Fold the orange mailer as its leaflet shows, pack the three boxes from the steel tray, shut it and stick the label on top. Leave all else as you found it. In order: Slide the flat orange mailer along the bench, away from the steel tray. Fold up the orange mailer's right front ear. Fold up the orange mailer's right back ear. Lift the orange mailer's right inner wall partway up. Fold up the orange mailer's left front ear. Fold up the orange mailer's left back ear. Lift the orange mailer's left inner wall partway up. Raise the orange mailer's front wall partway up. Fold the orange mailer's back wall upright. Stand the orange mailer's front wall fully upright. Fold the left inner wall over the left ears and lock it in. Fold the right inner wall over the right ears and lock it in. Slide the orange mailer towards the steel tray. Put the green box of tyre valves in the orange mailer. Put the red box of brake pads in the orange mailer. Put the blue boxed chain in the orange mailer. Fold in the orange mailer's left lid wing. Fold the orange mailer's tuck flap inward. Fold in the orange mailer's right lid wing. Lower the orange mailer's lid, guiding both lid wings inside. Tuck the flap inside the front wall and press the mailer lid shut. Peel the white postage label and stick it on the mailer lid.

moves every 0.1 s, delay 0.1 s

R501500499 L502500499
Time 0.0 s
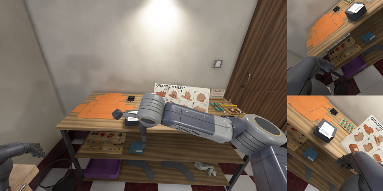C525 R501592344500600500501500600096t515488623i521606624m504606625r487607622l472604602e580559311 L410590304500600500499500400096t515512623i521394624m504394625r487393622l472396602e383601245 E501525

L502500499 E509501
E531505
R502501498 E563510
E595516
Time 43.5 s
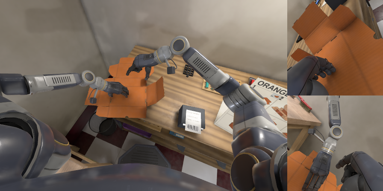C559 R491608346468595501405468502057t516498625i515596626m506544574r490540566l479539560e588590300 L459655342501599512401502490080t505499623i520405625m504404625r488403622l473406607e385562294 E506559

R490522500503501490500 L489498493
R488535500503501489500 L487490493t509503501
R488536498504501488500 L486483493e492487489
R490535497504501488500 L484483492500500500500t501502500i500499500e493488487
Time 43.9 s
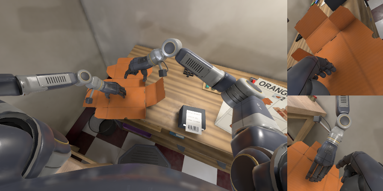C559 R487617345481598504402481502057t515498624i515596626m506544574r490540566l479539560e586586302 L455652339500599511401501490082t514501624i521405625m504404625r488403622l473406607e384559289 E506559

R491536498504500489500 L480487491
R492540499503500491500 L479490491500500499500
R494543499502501492500e487507503 L480490490500500498500
R497546499e490513499 L482490487500500496500
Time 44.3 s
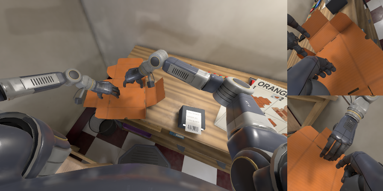C559 R483635345497600509400497502057t515498624i515596626m506544574r490540566l479539560e579587306 L446647336501599511401502490083t515502624i521404625m504404625r488403622l473406607e379556281 E506559

R500547499501500499500e493520493 L482489485500500495500
R501541498e494519492 L484489484500500494500
R501531499 L485489482500501493500
R501522499 L485489481500501492500e495507469
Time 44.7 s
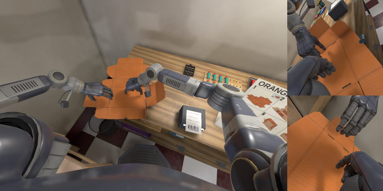C559 R483653345500599510400500503057t515498624i515596626m506544574r490540566l479539560e576593304 L439642330509599511401510490083t515502624i521404625m504404625r488403622l473406607e375557267 E506559

R501516499 L486490482499500493500e497503474
R503514499 L492494489499500496500
Ri501501500
hold
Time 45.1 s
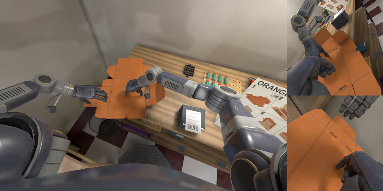C559 R483656347499599511400499503059t514496624i514595626m506544574r490540566l479539560e575595305 L434639325518598511402519491083t515502624i521404625m504404625r488403622l473406607e374560257 E506559

Rt501503501
Ri502501499
Rt501504501
L500500501
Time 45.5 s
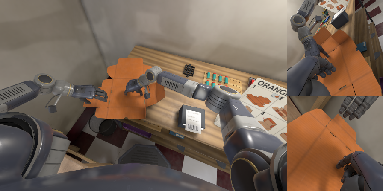C559 R482655346500599511400499503059t515496624i515595625m506544574r490540566l479539560e575595304 L434639325518598511402519491083t515502624i521404625m504404625r488403622l473406607e374560257 E506559

Rt501505501i502501500 L499500501
Ri502501501
Rt501506501
L501500501
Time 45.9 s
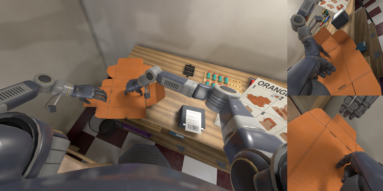C559 R483655347500599511400500503059t515496624i515596625m506544574r490540566l479539560e574595304 L434639325518598511402519491083t515502624i521404625m504404625r488403622l473406607e374560257 E506559

hold
Ri501501500 Lm500501500
Rt500506501 Lt500503500i499497500m499512499r500508500l500498499
Lt500506500i497494500m500539482r500534492l502517503
Lt500508499i495492499m501547463r502553469l506546492
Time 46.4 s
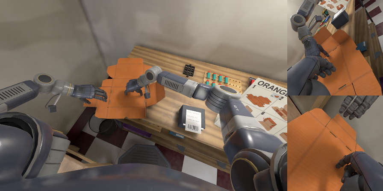C559 R483655347500599511400500503058t515497624i515596625m506544574r490540566l479539560e575595304 L434639325518598511402519491083t515503624i520403625m504407625r488405622l473406607e373560257 E506559

Lt500507499i496494499m502538457r502545451l506554466
Rt500507501 Lm502516469r502523454l503535450
Lr501505474l501510461
Lm500501494l499497483
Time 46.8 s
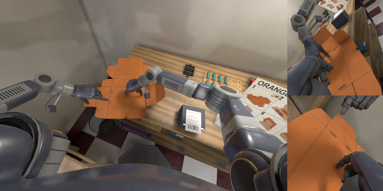C559 R483655347500599511400500503058t515497624i515596625m506544574r490540566l479539560e574595304 L434639325518598511402519491071t515512623i516395624m506456582r490460576l479463579e373560257 E506559

Lm500500496l500499495
Rt501507501 Lr500500498l500499497
Ri501500501 Lm500500498l501500498
Rt501508501
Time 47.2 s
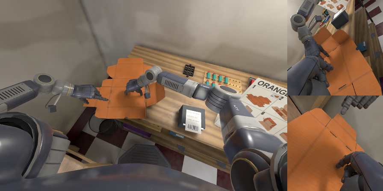C559 R483655347500599511400500503058t515497624i515596625m506544574r490540566l479539560e574595304 L434639325518598511402519491071t515512623i516396624m506456575r490460567l478461560e373560257 E506559

hold
R502514499t500507501i501502500
Ri500497500m500500499
Rt500511501i500492501m500500497r500500497l500500498 L500501500t500489501i499506501
R502515499t501517501i501486501 L499504499t500484501i499512501
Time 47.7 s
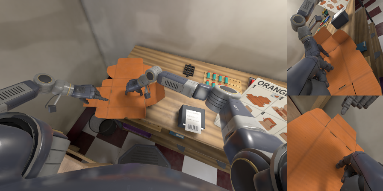C559 R483655347500599511400500503058t515497624i515596626m506544574r490540566l479539560e574595304 L434639325518598511402519491071t515512623i516396624m506457575r490460566l479461560e373560257 E506559

Rt501516501i501487501m500500497r500500497l501500497 L498507497t500484498i500512501
R503516500t501515501i501489501m500500497r500500497l501501497 L498507497500499500500t500488491
Rt501513501i501491501m500500497r500500497 L498507497t501487483i500508490
R503517499t501511501i501494501m500500497r500500497l500500498 L498507497i500510486
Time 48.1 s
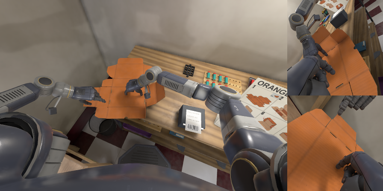C559 R482655347499599511400499503059t515496624i514595626m506544570r490540562l479539556e574595304 L433641324518598511402519490044t515492619i515410626m506457575r490460566l479461560e373561256 E506559

Rt501508502i501496501m500500497r500500497l500500498 L498508497t500495491i501511483
R503518500t501507501i501497500m500500497r500501498 L498508497t499496498i500504498
Rt501506501i501498500m500500499l500501499 L498507497t500500499i500497502
Rm500500501r500501501l500501501 L498507497500499500500t500497500i500502499
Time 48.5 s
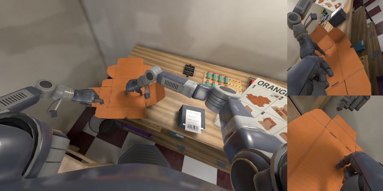C559 R482655347499599511400499503059t515495624i514594625m506544566r490541559l479540554e574595305 L432645322518598511402519490030t516484608i515421613m506457574r490460566l479461560e373564255 E506559

Rt501506501m500500503r500500502l500500502 L498507498t501491498i502511493m500500497r500499498l500500498e500501497
Rm500500503r500500503 L498507498t501485497i503519491r500500497l501500497
Rt501505501i501500500m500500503l501499502 L498508498t500503500i500498497m500500501r500500501l501500500
Rt500505501r500500502 L498508497m500500502r500500502l500500501
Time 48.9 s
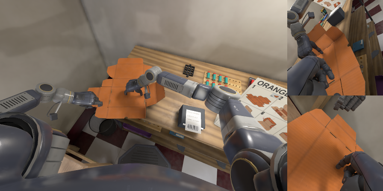C559 R482656347499599511400499503059t515495624i514594625m506544569r490541561l478540555e574596305 L431648320518598511402519489014t516474606i518433607m506457572r490460564l479461558e374565253 E506559

Rm500500502r500500502l500500502 L498507497r500500502
Rm500500502 L498507498500499500500t500504500l500500501
Rt500504501 L498507498
Rr500500501 L498507497
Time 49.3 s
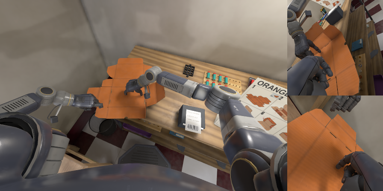C559 R482656347499599511400499503060t515494624i514594625m506544571r490541563l478540557e574595305 L430651318518598512403519488030t516484607i516422607m506457574r490460566l479461560e374567251 E506559

Rm500500501 L499509498
Rl501500501 L502515500e501507505
L504519501
L504516501
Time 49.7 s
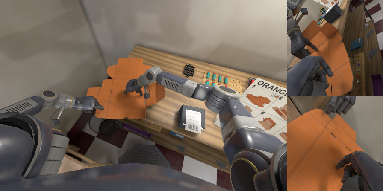C559 R482655347499599511400499503060t514494624i514594625m506544573r490541564l479540558e574595305 L430656317518598511403519488030t516484607i516422607m506457574r490460566l479461560e374569251 E506559

L505511501
L509505501
L511501501
L509499501
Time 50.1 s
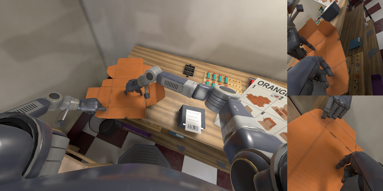C559 R482655347499599511400499503060t515494624i514594625m506544573r490541564l479540558e574595305 L433660317518598512403519488030t516484607i516422607m506457574r490460566l479461560e375573252 E506559

L506498501
L506495501499500500500
L505491501
L505487501t500498499e498489501
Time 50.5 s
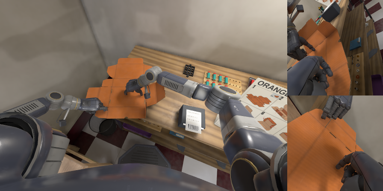C559 R482655347499599511400499503060t515494624i514594625m506544573r490541564l479540558e575596305 L434658317517598511402518488032t516486608i516422607m506457574r490460566l479461560e375572253 E506559

L506485501t500497499e498488500
L508483501e498488499
L512481501e498487500
L517480501t500497499e498485503
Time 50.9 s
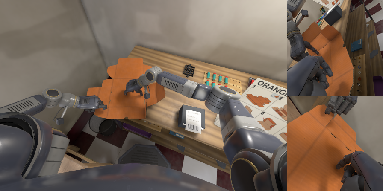C559 R482656347499599511400499503060t515494624i514594625m506544573r490541564l479540558e575596305 L436651317517598511402518488030t516485607i516422607m506457574r490460566l479461560e374567253 E506559

L522481501
L526485501
L529490501500500498500t500498499
L529497502500500496500e501507510
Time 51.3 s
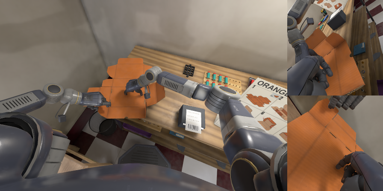C559 R482656347499599511400499503060t514494624i514594625m506544573r490541564l479540558e575596305 L444643317517598511402518488028t515483607i516422607m506457574r490460566l479461560e374561256 E506559

L527502504501501493500e502517508
L524507504502501489500e504532499
L522511503502501486500t501501500e506541492
L521514502502501485500e509543491
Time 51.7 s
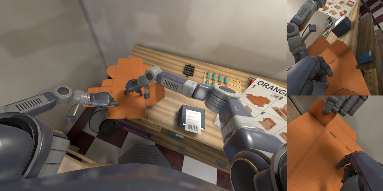C559 R482656347499599511400499503060t515494624i514594625m506544573r490541564l479540558e574595305 L455645318529595513405531489028t516482606i516422607m506457574r490460566l479461560e374569258 E506559

L521517501502501487500t501502500e511540493
L518522501501501491500e512536496
L514522501500501494500t500502500
L508513501
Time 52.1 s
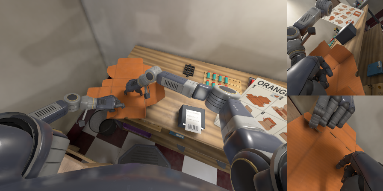C559 R482655347499599511400499503060t514494624i514594625m506544573r490541564l479540558e574595305 L464652318545588514412547492029t517483607i516422607m506457574r490460566l479461560e379586255 E506559

hold
L501504501500500500500t500501500
hold
L500497504
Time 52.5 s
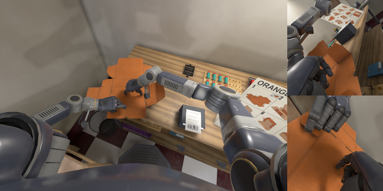C559 R482655347499599511400499503060t514494624i514594625m506544573r490541564l479540558e574595305 L465654318546588514412547492030t515484607i516422607m506457574r490460566l479461560e380589255 E506559

L498479511
L495463518e492479509
L490463522500500501500e491474513
L485473526500500503500t500499500e495481514
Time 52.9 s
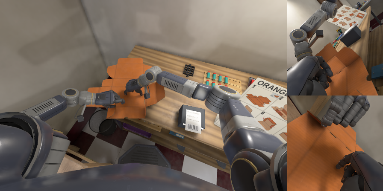C559 R482655347499599511400499503060t514494624i514594625m506544573r490541564l479540558e574595305 L464643323546588514412547492030t516485607i516422607m506457574r490460566l479461560e378584257 E506559

L479487532499499505500e500494515
L473498537498499507500e502496521
L471504540498499508500e502491527
L470506541499499508500e503488529
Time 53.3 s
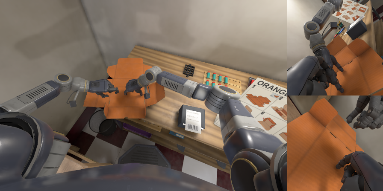C559 R482656347499599511400499503060t514494624i514594625m506544573r490541564l479540558e574595305 L453638337538592513409539490030t516484607i516422607m506457574r490460566l479461560e377579265 E506559

L470506540499499508500
L470506540499499509500
L470506540499499509500e510492532
L472509539499499508500e512492531
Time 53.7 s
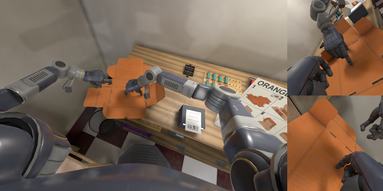C559 R482655347499599511400499503060t515494624i514594625m506544573r490541564l479540558e574595304 L439641354526596512404527489030t516484607i516422607m506457574r490460566l479461560e380575278 E506559

L477517535499499507500
L484525530500499505500
L492534524500500503500
L497537517
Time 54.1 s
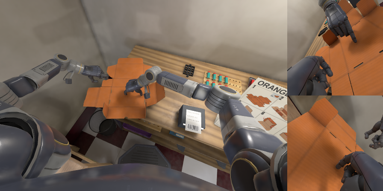C559 R482655347499599511400499503060t515494624i515594625m506544573r490541564l479540558e574595304 L430649368518598511403519487030t516484607i516422607m506457574r490460566l479461560e387576292 E506559

L502529508
L505517502
L509507500
L511501501
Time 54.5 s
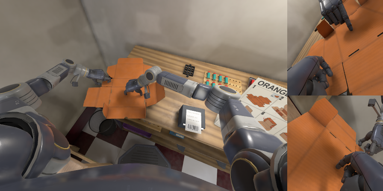C559 R482655347499599511400499503060t515494624i515594625m506544573r490541564l479540558e574595304 L431660371517598511403519488030t516484607i516422607m506457574r490460566l479461560e394584297 E506559

L509499501
L506498501
L506495500
L505492500
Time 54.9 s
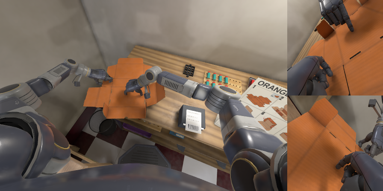C559 R482655347499599511400499503060t515494624i515594625m506544573r490541564l479540558e575595304 L433659371517598511402518487031t516485608i516422607m506457574r490460566l479461560e394584297 E506559

R505517499 L505488500t500498499
L506485501
L509483501t501497498
L512481500t500497498
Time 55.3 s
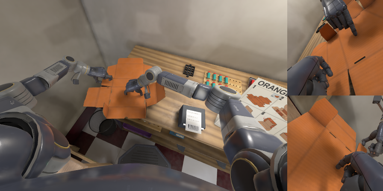C559 R482655347499599511400499503060t515494624i515594625m506544573r490541564l479540558e575595304 L434653371517598511402518488031t516486608i516422607m506457574r490460566l479461560e392581296 E506559

L517480500t500497498
L522481500
L527485500
L529491500500500499500e501495503
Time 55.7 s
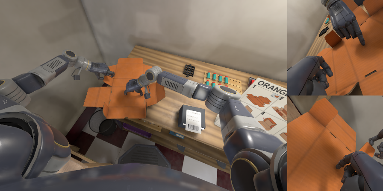C559 R482655347499599511400499503060t514494624i514594625m506544573r490541564l479540558e575595304 L441644372517598511402518488028t516483606i516422607m506457574r490460566l479461560e390577296 E506559

L528498501500500496500e504502504
L526502503501500492500e506511503
L524506503502501488500t500501500
L522511502502501486500t500502500
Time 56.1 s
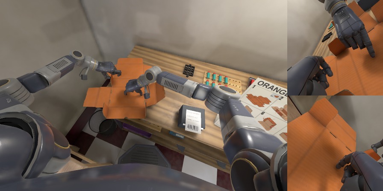C559 R482655346499599511400499503059t514495624i514595625m506544573r490541564l479540558e574595304 L453644372525596512404526488028t516482606i516422607m506457574r490460566l479461560e391578297 E506559

L521514502502501486500
L521517501502501488500t500502500
L518522500501501491500e519530499
L514522500501501494500
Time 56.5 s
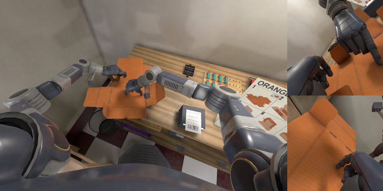C559 R482655347500599511400499503059t514495624i514595625m506544573r490541564l479540558e574595304 L462650372543589514411544491029t516483607i516422607m506457574r490460566l479461560e397590297 E506559

L508514500t500501500
Lt500501500
hold
hold
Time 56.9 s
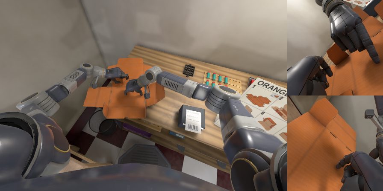C559 R482655347500599511400499503059t514495624i514595625m506544573r490541564l479540558e574595305 L465654373546588515412547492030t515484607i516422607m506457574r490460566l479461560e402597297 E506559

L498483499
L494463497e481484491
L488456494e477479490
L483463491499500501500
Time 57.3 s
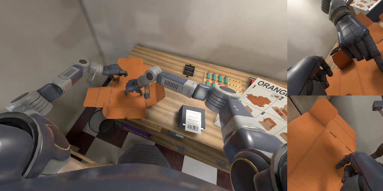C559 R482655346499599511400499503059t515495624i515595625m506544573r490541564l479540558e574595304 L463643371546588515412547492030t516484607i516422607m506457574r490460566l479461560e397593295 E506559

L473477487498502504500
L464490484497503506500
L459498482497503507500t500499500e484483486
L457501481497503508500e485483487
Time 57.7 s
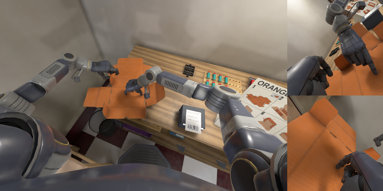C559 R482655347499599511400499503059t515495624i514595625m506544573r490541564l479540558e574595304 L450635365540591511409541493030t516484607i516422607m506457574r490460566l479461560e389586289 E506559

L457501480497504509500e487484487
L457502480496504509500e489486487
L457501481496503508500e490486488
L458502481497503508500e491487489
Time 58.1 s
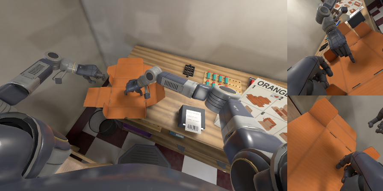C559 R482656347499599511400499503059t514495624i514594625m506544573r490541564l479540558e574595304 L430635355529596505404529496029t516484607i516422607m506457574r490460566l479461560e383579283 E506559

L461506482497503508500e493489490
L466513484497503508500e496495493
L474526488498502505500e500505497
L482537492e504514500
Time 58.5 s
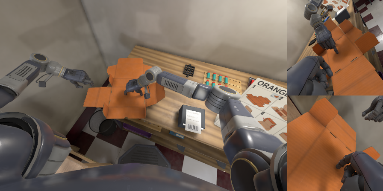C559 R482656347499599511400499503059t514495624i514594625m506544573r490541564l479540558e574595304 L413640347518598501402518499029t516484607i516422607m506457574r490460566l479461560e380575278 E506559

L488542494e507520503
L493540496e508520504
L498530498e507515505
L503518500e505510503
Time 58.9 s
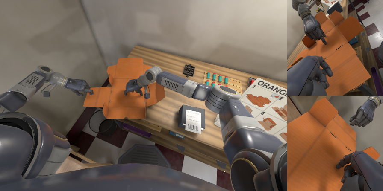C559 R482655347499599511400499503060t514494624i514594625m506544573r490541564l479540558e574595304 L408657344518598500402518499029t516484607i516422607m506457574r490460566l479461560e383582279 E506559

L509508501e502504500
L513502501e499500499
L510499501
L506498501
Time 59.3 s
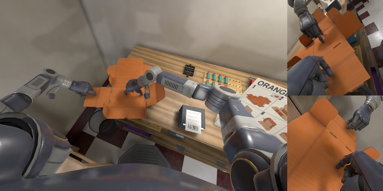C559 R482655347499599511400499503060t514494624i514594625m506544573r490541564l479540558e574595304 L411660344517599500401517499030t516484607i516422607m506457574r490460566l479461560e384584280 E506559

L505499501
hold
Lt500499499
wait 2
L504496501
L504492500t499498499
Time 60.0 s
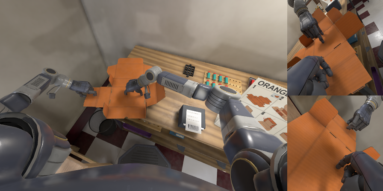C559 R482655347499599511400499503060t515494624i514594625m506544573r490541564l479540558e575595304 L412659344517599500401517499031t516485607i516422607m506457574r490460566l479461560e384584279 E506559

L505488500
L506485501
L510481501t500497499
L514477501
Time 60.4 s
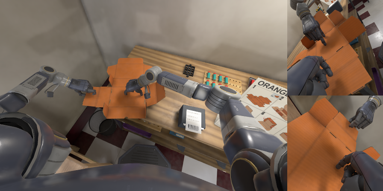C559 R482655347499599511400499503060t515494624i514594625m506544573r490541564l479540558e575595304 L413655344517599500401517499031t516485607i516422607m506457574r490460566l479461560e382582278 E506559

L520477501e495488497
L522480501e496488498
L508486501
L490495501
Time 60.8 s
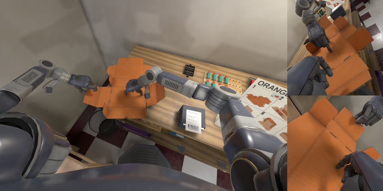C559 R482655347499599511400499503060t514494624i514594625m506544573r490541564l479540558e575596304 L419645345517599500401517499030t516484607i516422607m506457574r490460566l479461560e380577276 E506559

L478511501
L476527501
L485534500t500501500e508516509
L497532501e508513508
